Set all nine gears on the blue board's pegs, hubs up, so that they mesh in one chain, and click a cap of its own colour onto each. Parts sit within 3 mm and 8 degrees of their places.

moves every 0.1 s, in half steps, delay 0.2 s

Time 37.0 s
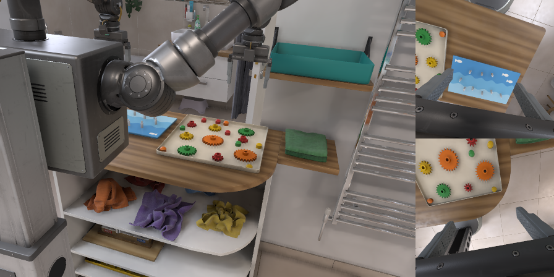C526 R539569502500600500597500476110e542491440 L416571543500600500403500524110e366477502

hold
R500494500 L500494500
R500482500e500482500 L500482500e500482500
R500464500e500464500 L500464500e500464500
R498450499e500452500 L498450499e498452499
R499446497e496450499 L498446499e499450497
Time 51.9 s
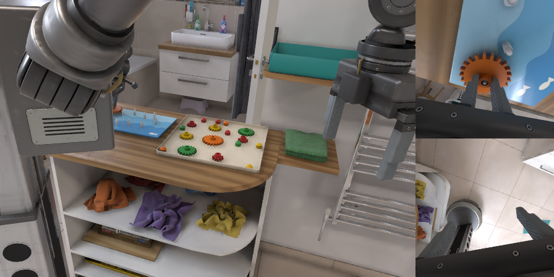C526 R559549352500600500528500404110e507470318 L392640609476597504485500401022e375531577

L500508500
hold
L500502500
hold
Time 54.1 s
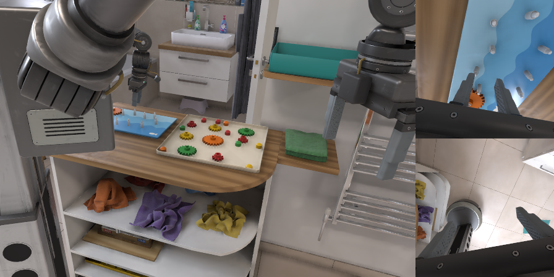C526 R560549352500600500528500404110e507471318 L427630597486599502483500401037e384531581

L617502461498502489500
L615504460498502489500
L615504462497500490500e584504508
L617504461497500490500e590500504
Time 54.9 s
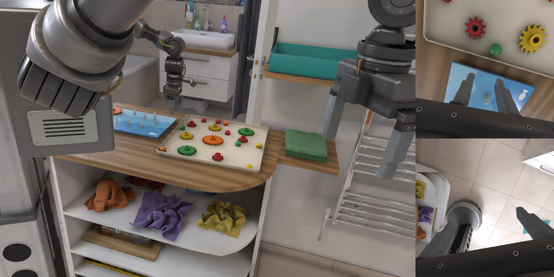C526 R560549352500600500528500404110e507471318 L473631581500600500481500402037e417534585

L615508460497502490500
L617508461498502489500
L617506461498502489500
L615506460498502489500
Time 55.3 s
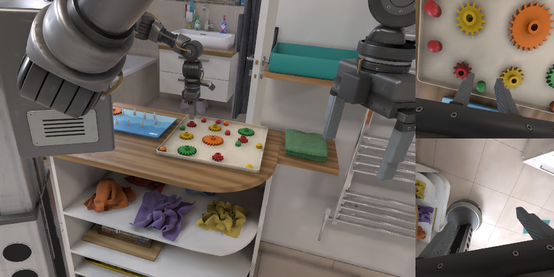C526 R559549352500600500528500404110e507471318 L496632574506600499480500402037e435537582

L613508461500502489500
L617508461500502489500
L617508461497502490500
L617508461497502490500
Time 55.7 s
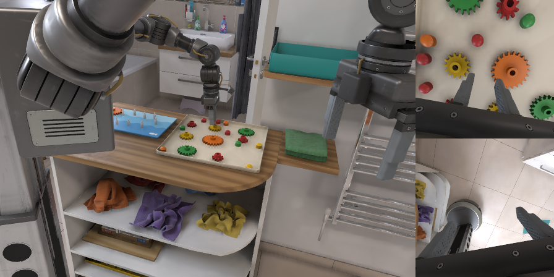C526 R559549352500600500528500404110e507471318 L519634566513599497478500402037e453540576

L610514462498500489500
L603518464498500489500
L578522474499502491500
L551524483501502492500
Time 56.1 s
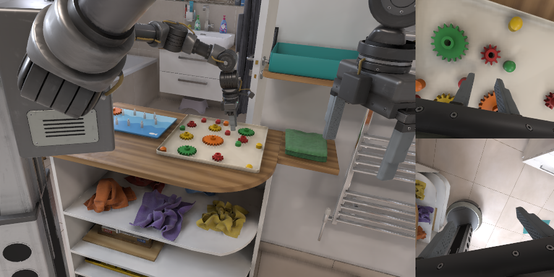C526 R560549352500600500528500404110e507471318 L542636558519598495478499403037e470544565

L522518493
hold
L499500502499500497500
hold
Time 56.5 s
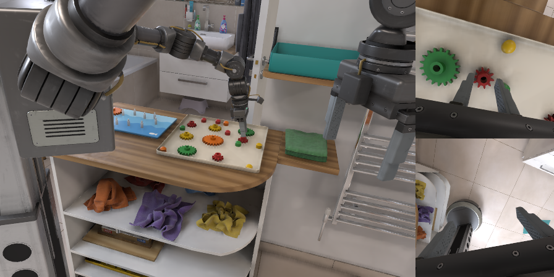C526 R560549352500600500528500404110e507471318 L551640555523597495477500403037e478548557

hold
L500508500
L500518500
L500526500
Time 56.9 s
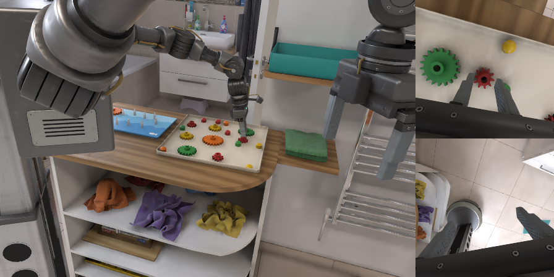C526 R559549352500600500528500404110e507471318 L551640555524597494477500403037e478548557

L500526500
L500516500
L500506500
hold
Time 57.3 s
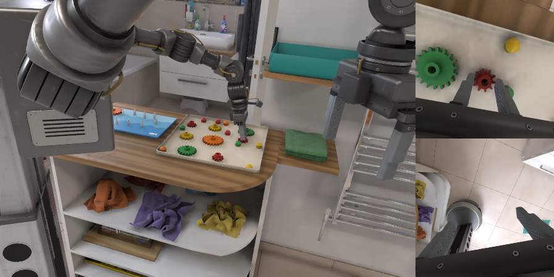C526 R560549352500600500528500404110e507471318 L551645555524597494477500403037e478551556

hold
L500500500500500500475
hold
hold
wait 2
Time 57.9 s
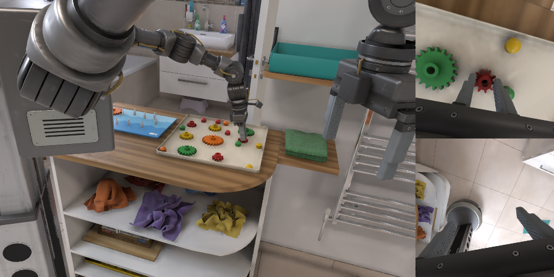C526 R559549352500600500528500404110e507471318 L551645555524597494477500403025e479551555

hold
L500490500
L500474500
L485456505500498500500
L459444512500496500500
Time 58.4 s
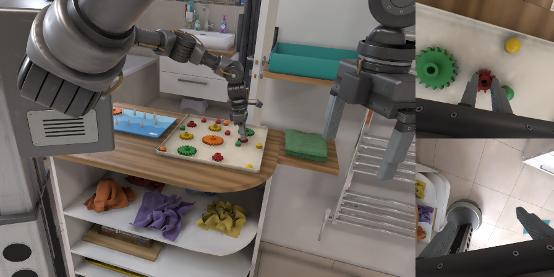C526 R560549352500600500528500404110e507471318 L551644555524597494477500403023e479551555

L427450524499494502500e428458567
L404464532499494502500
L389482535499492502500
L386490536500492500500
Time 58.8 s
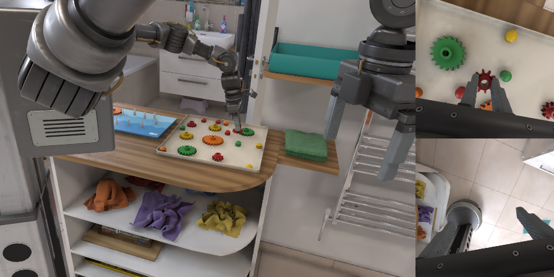C526 R560549352500600500528500404110e507471318 L542635558524597495480500402023e471544564

L386492536498490499500
L386492536498490499500
L386494536499492502500
L388494537499492502500
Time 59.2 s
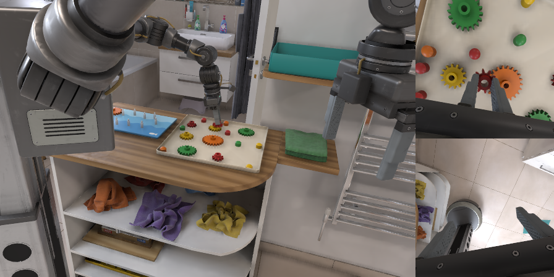C526 R560549352500600500528500404110e507471318 L519632565525597497486500401023e450541577

L386494536499492502500
L389494535500490500500
L388494537500492500500
L388494537500492500500
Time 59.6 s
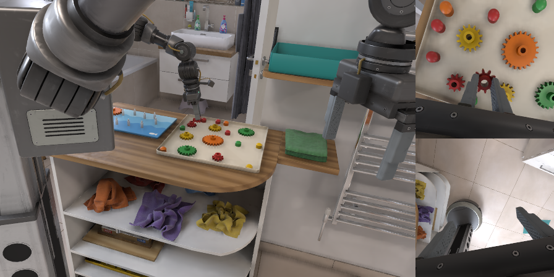C526 R560549352500600500528500404110e507471318 L497631573524597498492500400023e428539584

L386494536500492500500
L387496534500490500500
L388496537499490502500
L388498537499490502500
